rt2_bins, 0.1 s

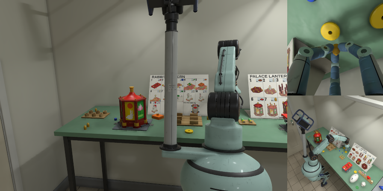R 588 -137 851, 4 -15 -99, 96 29 0, 9, tips 0 -11 145, 13 8 146, -10 6 145. Base. Camera -961 97 1274, 95 24 -21, 24 -97 -4

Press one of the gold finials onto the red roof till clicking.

0 114 138 135 128 128 122 223 128 128 128 128 128 128 128 128 128 128 128 128
